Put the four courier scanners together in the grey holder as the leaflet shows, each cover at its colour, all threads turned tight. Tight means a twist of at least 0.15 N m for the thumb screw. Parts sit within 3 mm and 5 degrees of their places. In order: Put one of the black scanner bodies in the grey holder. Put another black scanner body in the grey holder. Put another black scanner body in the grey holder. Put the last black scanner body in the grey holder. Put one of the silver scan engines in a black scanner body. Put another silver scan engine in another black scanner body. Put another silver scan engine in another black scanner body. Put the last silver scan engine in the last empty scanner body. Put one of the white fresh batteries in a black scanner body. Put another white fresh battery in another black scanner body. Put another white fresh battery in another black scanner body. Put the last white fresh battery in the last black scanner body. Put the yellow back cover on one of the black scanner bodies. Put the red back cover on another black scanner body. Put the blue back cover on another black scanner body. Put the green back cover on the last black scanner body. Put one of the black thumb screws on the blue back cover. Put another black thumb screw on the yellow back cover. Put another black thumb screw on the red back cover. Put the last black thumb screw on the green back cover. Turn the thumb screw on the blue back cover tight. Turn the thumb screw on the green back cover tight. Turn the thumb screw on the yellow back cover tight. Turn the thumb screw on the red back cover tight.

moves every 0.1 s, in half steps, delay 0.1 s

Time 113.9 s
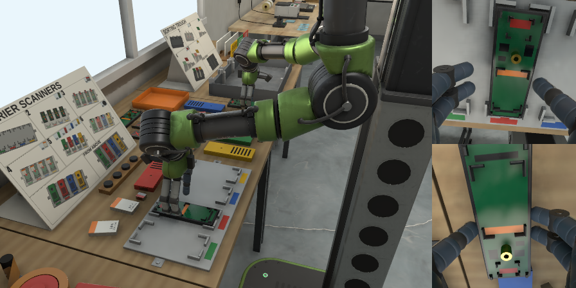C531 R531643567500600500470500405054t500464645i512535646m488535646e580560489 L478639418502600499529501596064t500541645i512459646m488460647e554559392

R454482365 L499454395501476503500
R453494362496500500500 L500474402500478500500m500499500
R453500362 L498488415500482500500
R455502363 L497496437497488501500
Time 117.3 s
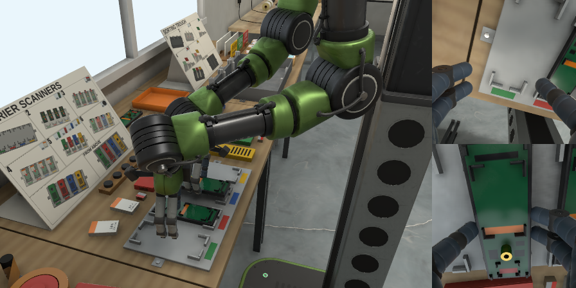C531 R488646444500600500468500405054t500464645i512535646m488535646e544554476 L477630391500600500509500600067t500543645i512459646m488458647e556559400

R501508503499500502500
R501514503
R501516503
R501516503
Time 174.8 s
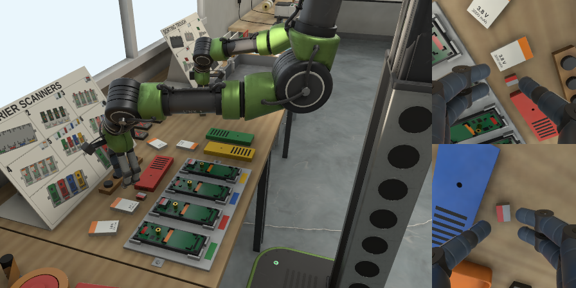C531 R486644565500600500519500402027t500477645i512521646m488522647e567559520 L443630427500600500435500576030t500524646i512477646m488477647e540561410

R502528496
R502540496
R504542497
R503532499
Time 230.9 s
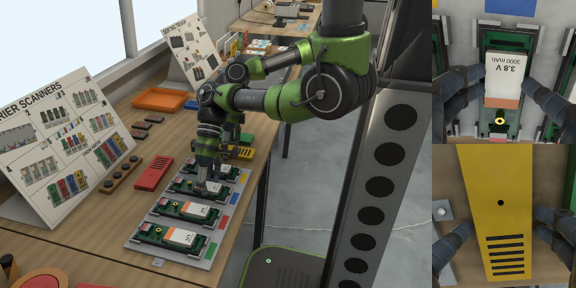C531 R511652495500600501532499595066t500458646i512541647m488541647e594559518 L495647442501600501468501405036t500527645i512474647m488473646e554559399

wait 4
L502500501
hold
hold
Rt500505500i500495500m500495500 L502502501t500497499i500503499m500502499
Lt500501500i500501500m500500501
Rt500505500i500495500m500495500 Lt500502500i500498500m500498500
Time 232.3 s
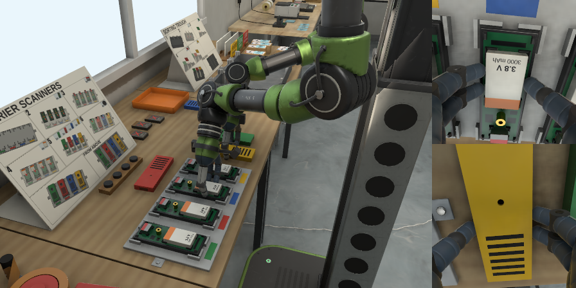C531 R511652495500600501532499595055t500464646i512536646m488536646e594559518 L495648442501600501468501405043t500531645i512471646m488470646e554559399

Rt500509498i500492499m500492499 Li500495500
Li500498500
Rt500508499
R500498500 L501498498i500501500
R500496500 L501496498
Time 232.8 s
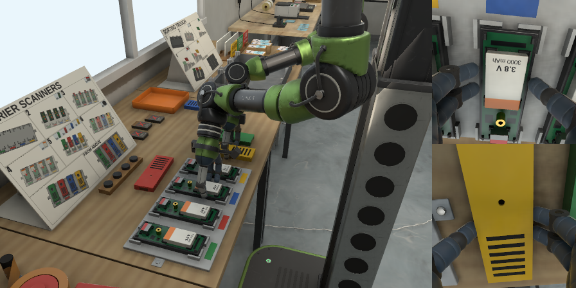C531 R511652495500600501532499595054t500465645i512535647m488535646e594559518 L495648442501600501468501405052t500535645i512465646m488466646e554559399

R500488500 L503488499
R502476501 L503476499
R498460490 L502460492500504500500
R487446472 L501442479500510500500
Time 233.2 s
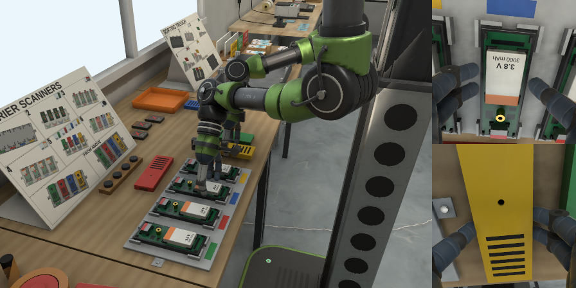C531 R511648495500600501532499595054t500464645i512535647m488535646e596559518 L495644441501600501467501405051t500535645i512466646m488466646e555559398

R475444446 L501434461499518502500
R463452425 L501436443497526501500
R456470410 L500450436497528501500
R452490406 L498464439499526502500
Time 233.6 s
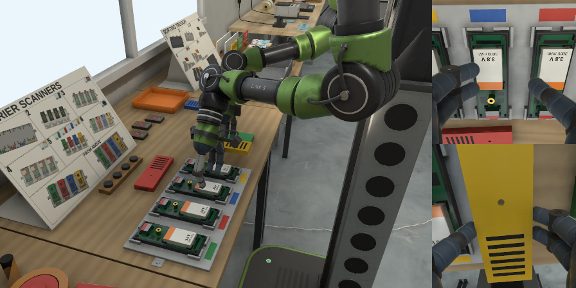C531 R505640483500600501532499595054t500464645i512535647m488535646e590560520 L495633433501600500455501411051t500535645i512466646m488466646e564556392

R455504412497500501500 L500478453499520502500
R461512424 L500490471498514504500
R474512443 L502496487
R483506465
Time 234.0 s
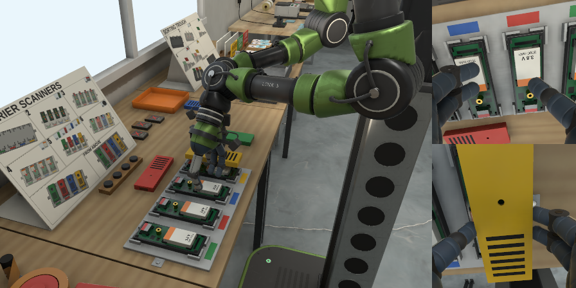C531 R498641470500600501532499595054t500464645i512535647m488535646e581561518 L494630426500600500446500416051t500535645i512466646m488466646e570554390

R494500484
R498498495 L502500501500500500500
hold
hold
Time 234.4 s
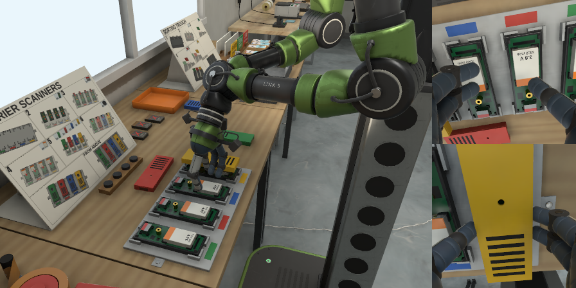C531 R496642466500600500532500595054t500464645i512535647m488535646e577561516 L494630426500600500446500416051t500535645i512466646m488466646e570554390

hold
hold
hold
R501500503
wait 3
R503504499502500501500
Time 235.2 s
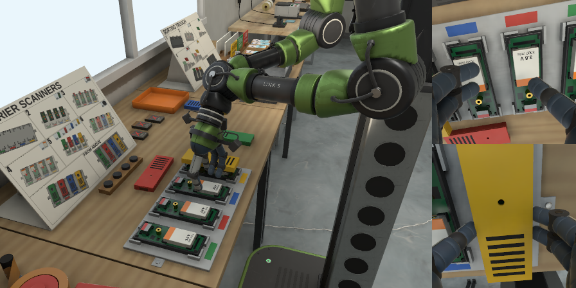C531 R496642467500600500532500595054t500464645i512535647m488535646e577561516 L494630426500600500446500416051t500535645i512466646m488466646e570554390

R503510499
R503518499503500499500
R503520499
R503520499
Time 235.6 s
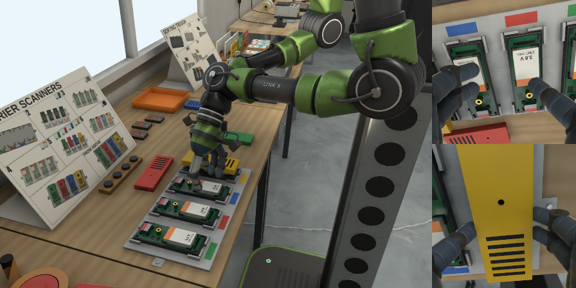C531 R496644467500600501532499595054t500464645i512535647m488535646e577561516 L494630426500600500446500416051t500535645i512466646m488466646e570554390

R502516501
R502512501
hold
hold
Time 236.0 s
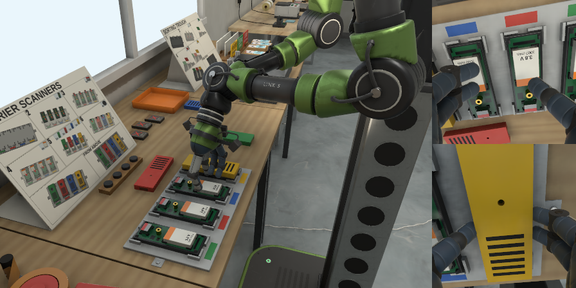C531 R496647467500600502532498595054t500464645i512535647m488535646e576561516 L494630426500600500446500416051t500535645i512466646m488466646e570554390

hold
R502500501t500506499i500494499m500495499 Lt500505500i500496500m500495500
Rt500502500i500498500m500498500 Lt500507500i500493500m500493500
Rt500499500i500501500m500501500
Rt500498500i500502500m500502500
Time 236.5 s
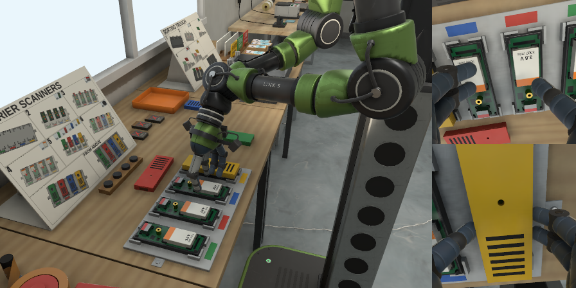C531 R496647467500600501532499595056t500463645i512536647m488536647e575561515 L494630426500600500446500416063t500541645i512461646m488461646e570554390

Rt500497500i500503500m500503500
Rt500496500i500505500m500504500
R501498498t500495500i500505500m500505500
R501494498
R500478500
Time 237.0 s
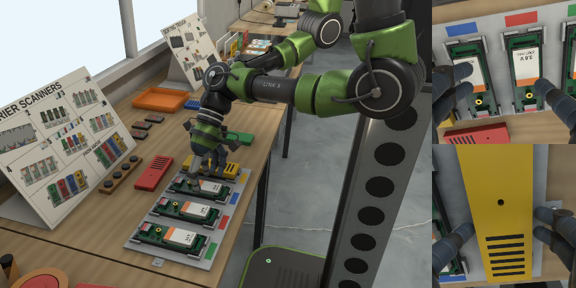C531 R496647467500600501532499595064t500459645i512540647m488540647e575561515 L494630426500600500446500416065t500542645i512460646m488460646e570554390

R502464505501496503500
R499458526502480505500
R496464551503458508500 L498500504500502500500
R490472582505436509500 L482502520500518500500
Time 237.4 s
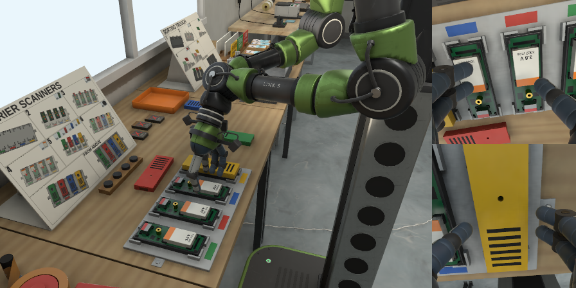C531 R496642468499600502528498596068t500457645i512542647m488542646e577561516 L494630426500600500446500416065t500542645i512460646m488460646e570554390

R488480603506420510500 L460508541500538500500
R488486614510412511500 L432518567500562500500
R488492618513408511500 L412528587500578500500
R489494621515408510500 L402534597500588500500
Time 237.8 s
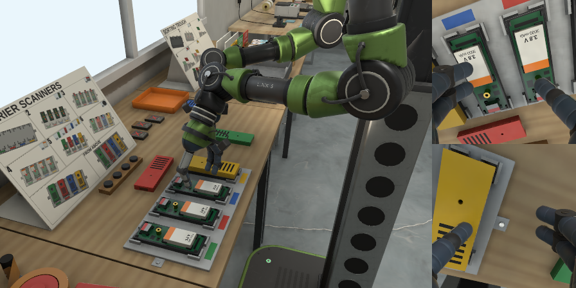C531 R494638485490599503483495598068t500457645i512542647m488542646e578561517 L488632432500600500430500429065t500542645i512459646m488460646e566556393

R491496622515408510500 L399538600501592503500
R491494620518408509500 L399538600501592503500
R491494620521408508500 L401534597501590503500
R491496620522410504500 L412526587502580501500
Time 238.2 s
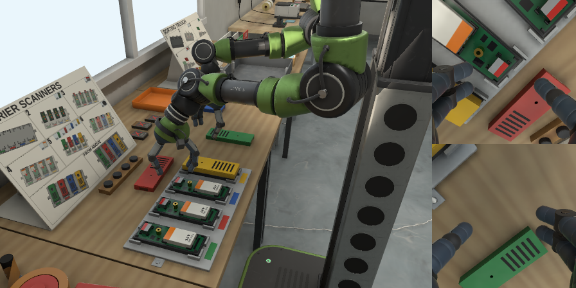C531 R492637507481598503432485572068t500457645i512542647m488542646e575561516 L470639451501600499403501478065t500542645i512459646m488460646e552560404

R493498621523410502500 L429520570504566502500
R492498623523408498500 L452510546504544502500
R492498623523408493500 L475504526501526503500
R495500622521408488500 L491500509
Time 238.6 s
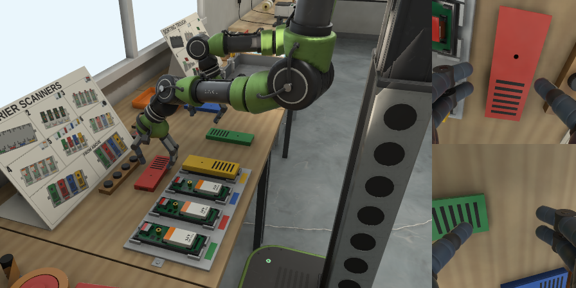C531 R490637529476597503405476522068t500457645i512542647m488542646e570561518 L456643464501600499402501521065t500542645i512459646m488460646e540561413

R495502622520406485500 L499500502502504501500
R494504624520406485500
R492504623519404484500
R492510623517404484500
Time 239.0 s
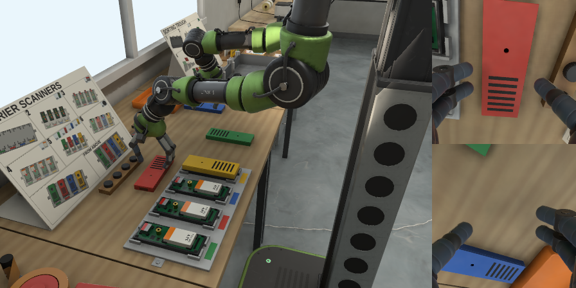C531 R489637551482598501409484463068t500457645i512542647m488542646e563560520 L454643466500600500403500526065t500542645i512459646m488460646e539561414

R494516619515404483500
R496522607511412485500
R497524590509426486500
R501520563506444487500
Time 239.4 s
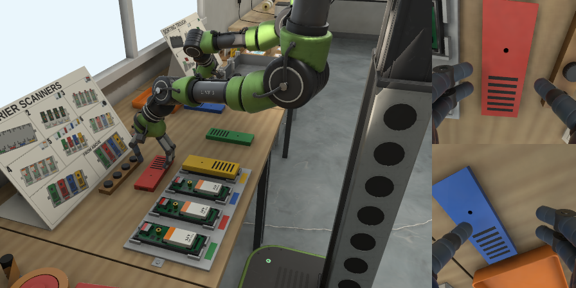C531 R488641574494600500449496414068t500457645i512542647m488542646e557558526 L454643466500600500403500526065t500542645i512459646m488460646e539561414

R502512538503462490500
R500506518501480494500
hold
hold
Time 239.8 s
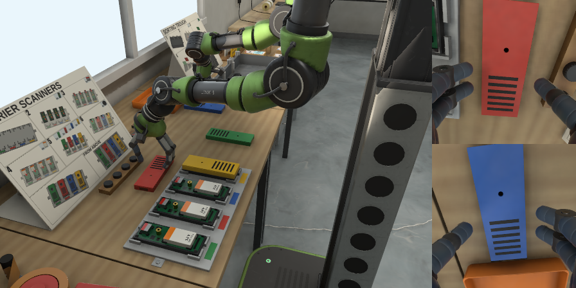C531 R488643581500600499469499405068t500457645i512542647m488542646e555558528 L454643466500600500403500526065t500542645i512459646m488460646e539561414

R501498498
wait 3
R501498498
hold
R502498496500498500500
hold
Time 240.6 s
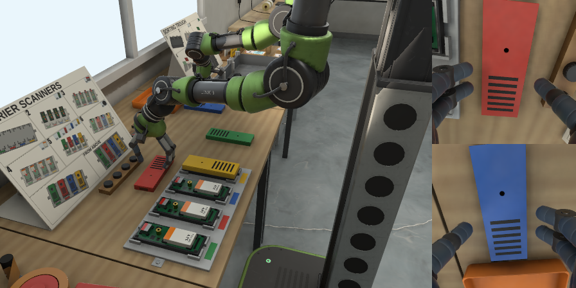C531 R488643581500600500469500405068t500457645i512542647m488542646e555558528 L454643466500600500403500526065t500542645i512459646m488460646e539561414

R501498498
hold
hold
L502514501
L502528501
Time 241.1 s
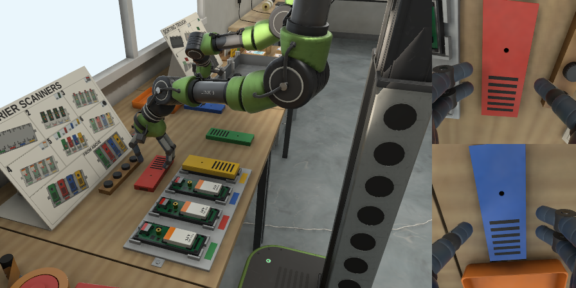C531 R488643581500600500470500405068t500457645i512542647m488542646e555558528 L454643466500600500403500526065t500542645i512459646m488460646e539561414

L501542503
L502544501
L500532500500502500500
L501518498
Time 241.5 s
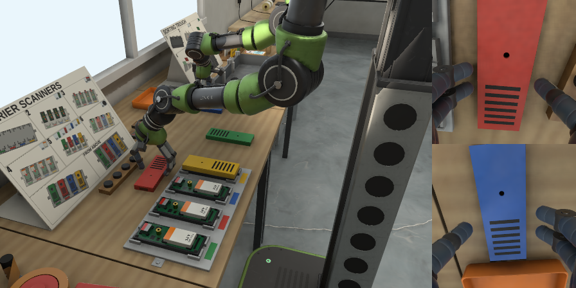C531 R488643581500600500470500405068t500457645i512542647m488542646e555558528 L454651466500600500403500526065t500542645i512459646m488460646e536561416

L501506498500500500500
hold
hold
hold
hold
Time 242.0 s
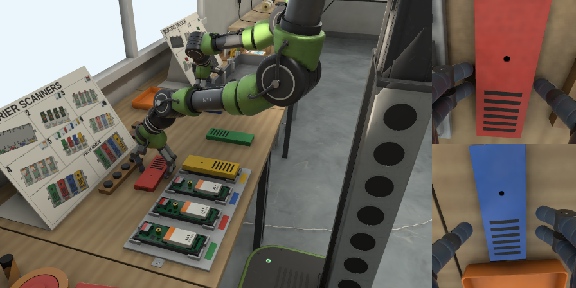C531 R488643581500600500470500405068t500457645i512542647m488542646e555558528 L454652466500600500403500526065t500542645i512459646m488460646e536561416

hold
hold
L501498498
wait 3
Lt500495500i500505500m500505500
hold
Lt500495500i500505500m500505500
Lt500498500i500501500m500501500
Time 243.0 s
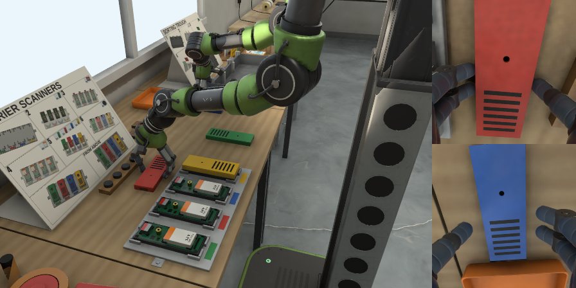C531 R488643581500600500470500405068t500457645i512542647m488542646e555558528 L454652466500600500403500526057t500538645i512463646m488463646e536561416

Lt500495500i500504500m500504500
Lt500492499i500506500m500506500
R503484499500502500500 Lt500491498i500507499m500507499
R503460499 L501496498t500491498i500508499m500508499
R501444498500504500500 L501488498t500491499
R503442499500506500500 L503474499
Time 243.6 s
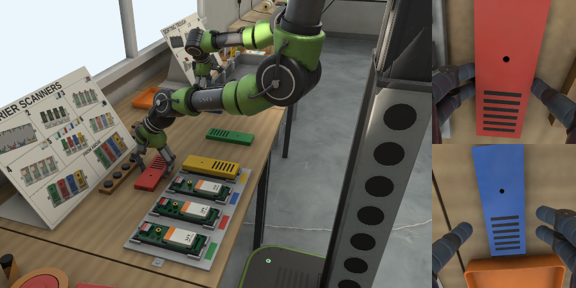C531 R488638581500600500468500405068t500457645i512542647m488542646e557558527 L454652466500600500403500526053t500535645i512465647m488465646e536561416

R503450499 L501458498500488500500
R503464499500504500500 L495442496500468500500
R501478498500504500500 L492440489500442500500
L493448483501420498500
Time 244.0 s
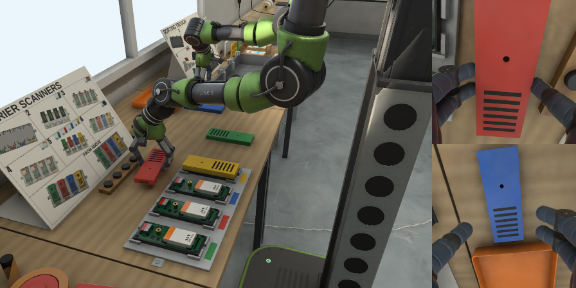C531 R488631581500600500466500406068t500457645i512542647m488542646e558558526 L454644465500600500401500514054t500535645i512465647m488465646e537561415

L495464478501406498500
L495480473501400498500
L496492471500398500500
L495496473500396500500
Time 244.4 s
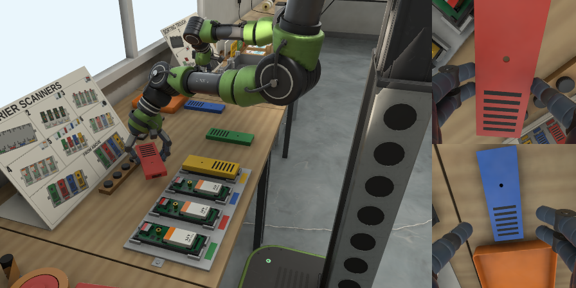C531 R488630581500600500465500406068t500457645i512542647m488542646e558558526 L452638461501600502413502450053t500535645i512465647m488465646e534560418

L497496474502396501500
L495496473502396501500
L495496473504396502500
L494496475505396503500
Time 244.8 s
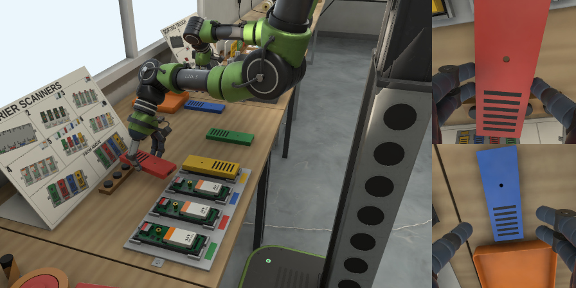C531 R488630581500600500465500406068t500457645i512542647m488542646e558558526 L451638456498600504462503407053t500535645i512465647m488465646e527559422

L494496475507394503500
L497496474510394503500
L498496472512394503500
L500496473513396504500
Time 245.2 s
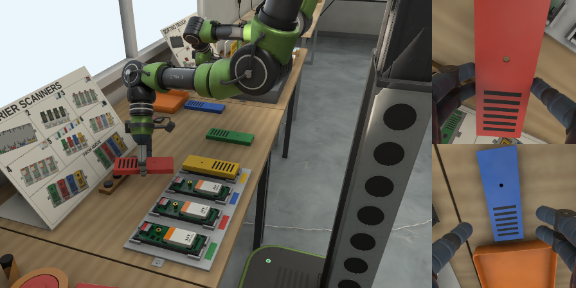C531 R488630581500600500465500406068t500457645i512542647m488542646e558558526 L450637453493600506520507402053t500535645i512465647m488465646e523558424

L502496472515396505500
L507498472517396506500
L513500468515396505500
L518500467514396502500
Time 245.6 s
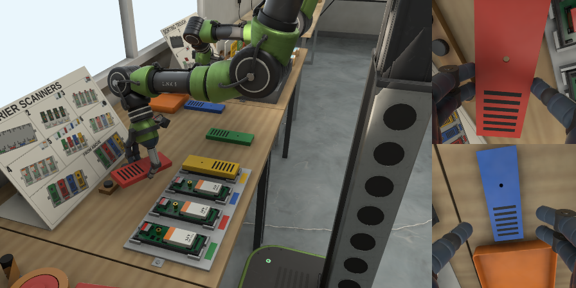C531 R488630581500600500465500406068t500457645i512542647m488542646e558558526 L450637448484598508575518436053t500535645i512465647m488465646e522558421

L525500466513396500500
L531498464512398494500
L538496458511400490500
L544496454511402485500
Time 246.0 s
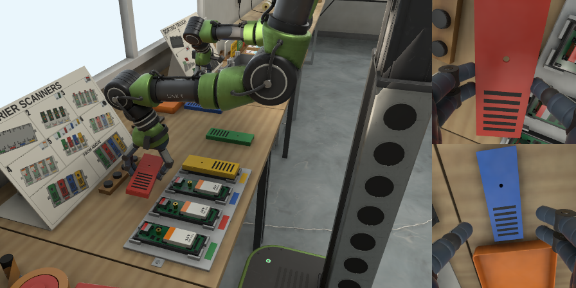C531 R488630581500600500465500406068t500457645i512542647m488542646e558558526 L455637441482598503598518505053t500535645i512465647m488465646e530560415

L549498453510402485500
L552500452510404485500
L555506449509404486500
L558512448509404486500
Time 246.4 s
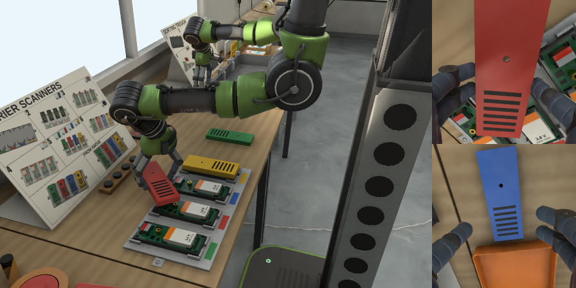C531 R488630581500600500465500406068t500457645i512542647m488542646e558558526 L464637432490599501578507562053t500535645i512465647m488465646e540561412

L562518450506412487500
L560522453503424488500
L557520461502444492500
L552516470499466493500
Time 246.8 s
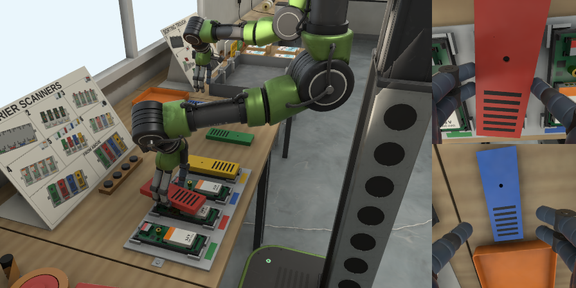C531 R488630581500600500465500406068t500457645i512542647m488542646e558558526 L474640424497600501543501590053t500535645i512465647m488465646e550561412

L543508480498482495500
hold
hold
L503500499
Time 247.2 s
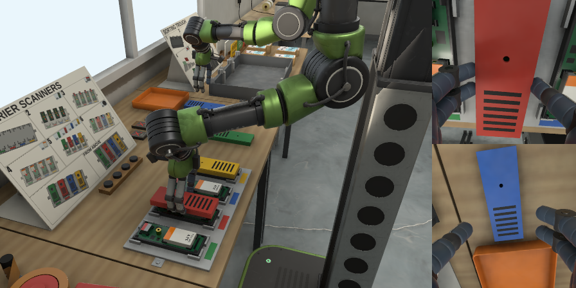C531 R488630581500600500465500406068t500457645i512542647m488542646e558558526 L480642421500600500532500595053t500535645i512465647m488465646e557560413

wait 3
L504504502
L505510504
L505516504501502503500
L503520504
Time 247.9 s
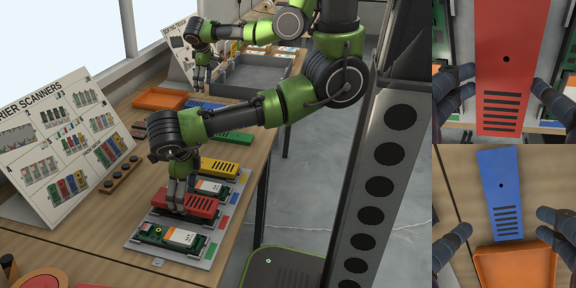C531 R488630581500600500465500406068t500457645i512542647m488542646e558558526 L481643421500600500532500595053t500535645i512465647m488465646e557560413

L502520501
L500516500500500500500
L501510498
hold
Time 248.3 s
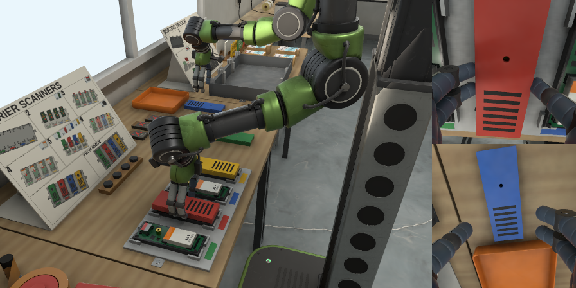C531 R488630581500600500465500406068t500457645i512542647m488542646e558558526 L481647422499600500533500594053t500535645i512465647m488465646e556560413

L503502499
hold
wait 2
R503510499t500501500i500499500m500499500 Lt500494499i500506499m500506499
R503522499500498500500 Lt500498500i500502500m500502500
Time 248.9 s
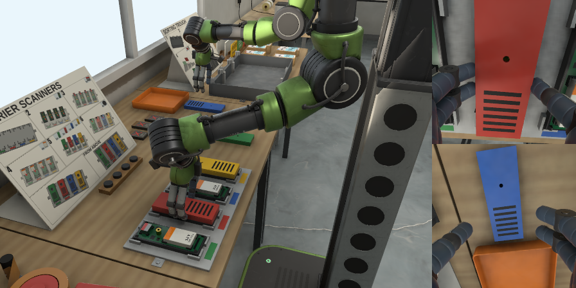C531 R488630581500600500465500406068t500457645i512542647m488542646e558558526 L481647421499600500533500595053t500535645i512465647m488465646e556560413

R503540499500496500500 Lt500501500i500499500m500499500
R500552500500494500500 Lt500502500i500498500m500498500
R500552500500494500500 Lt500503500i500497500m500497500
R503544499 Lt500504500i500496500m500496500
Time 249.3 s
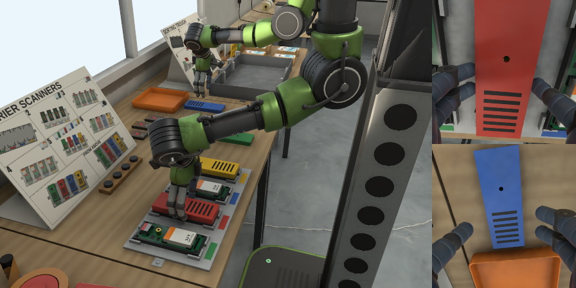C531 R488637581500600500467500406066t500458645i512541647m488541646e557558527 L481647421499600500533500595057t500537645i512463647m488463646e556560413

R503528499 L501498498t500505500i500495500m500495500
R503512499502498501500 L501492498t500504500
L501478498i500498500m500498500
L497462501
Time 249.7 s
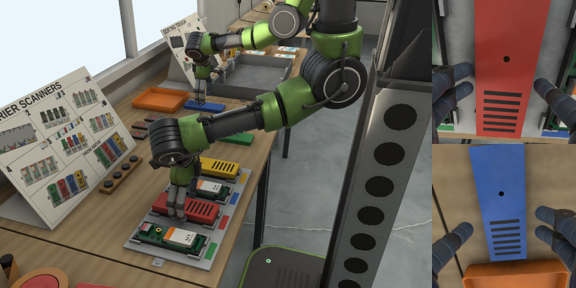C531 R488643581500600500469500405066t500458645i512541647m488541646e555558528 L481647421499600500533500595066t500542645i512459647m488459646e556560413

L476448504500494500500
L448440506500486500500
L413440510500476500500
L390446512501472498500
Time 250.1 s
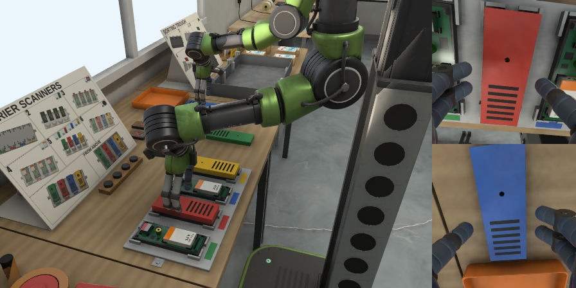C531 R488643581500600500469500405066t500458645i512541647m488541646e555558527 L477639422499600500529501596067t500543645i512458647m488458646e555560413

L392460513501472498500
L409472510501476498500
L442484506500482500500
L468492502
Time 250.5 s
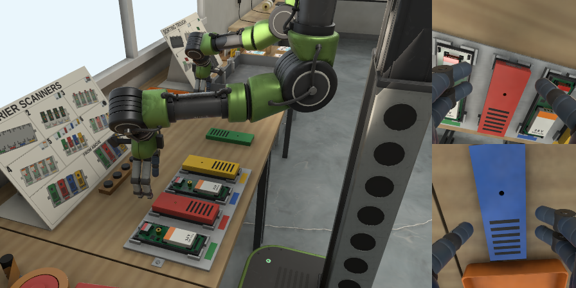C531 R488643581500600500469500405066t500458645i512541647m488541646e555558527 L458631424501600500512500599067t500543645i512458647m488458646e541561412

L488496501501496503500
hold
hold
hold
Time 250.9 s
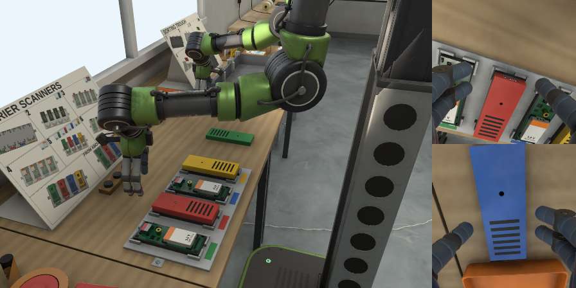C531 R488643581500600500469500405066t500458645i512541647m488541646e555558527 L453630425500600500508500600067t500543645i512458647m488458646e537561411

hold
R500514500
R500528500497500501500
R500542500
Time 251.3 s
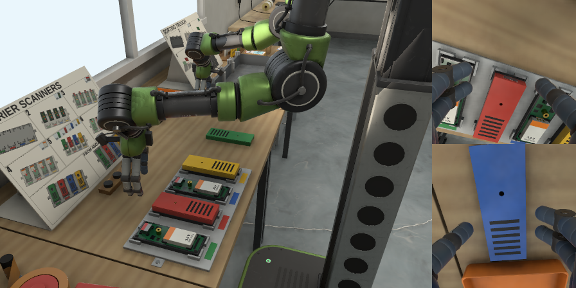C531 R488644581500600500469500405066t500458645i512541647m488541646e555558528 L453630425500600500508500600067t500543645i512458647m488458646e537561411

R500542500
R502534501
R502518501
hold
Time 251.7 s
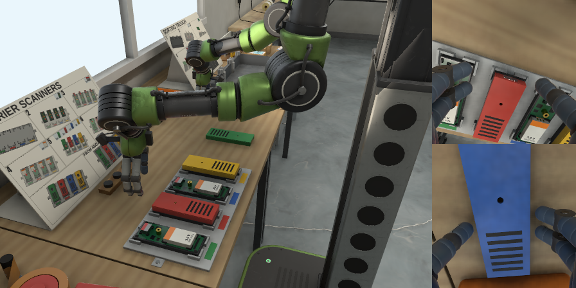C531 R488651581500600499469499405066t500458645i512541647m488541646e551556530 L453630425500600500508500600067t500543645i512458647m488458646e537561411

hold
hold
hold
Rt500504500i500496500m500496500
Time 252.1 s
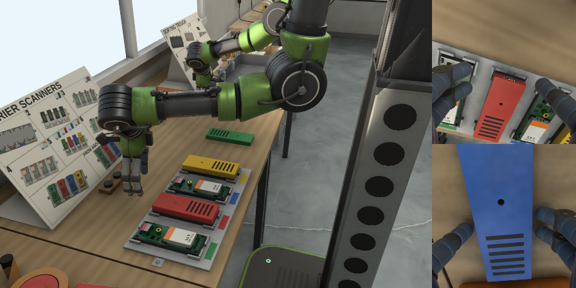C531 R488652581500600499469499405066t500458645i512541647m488541646e551556530 L453630425500600500508500600067t500543645i512458647m488458646e537561411

Rt500505500i500495500m500495500
Rt500505500i500495500m500495500
Rt500501500i500499500m500499500
Rt500504500i500497500m500497500
Rt500508499i500494499m500494499
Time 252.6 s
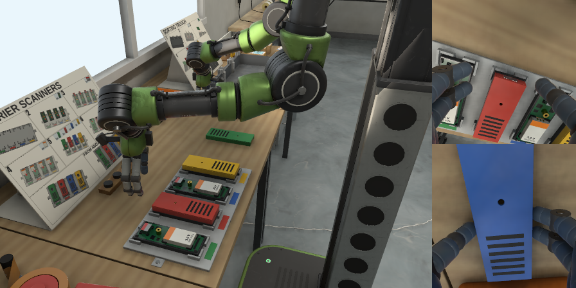C531 R488652581500600499469499405055t500464645i512536646m488536646e551556530 L453630425500600500508500600067t500543645i512458647m488458646e537561411

Rt500510499i500493499m500493499
Rt500508499
R501494498t500509499i500492499m500492499
R501482498
R498466495500504500500
R480448473500522500500
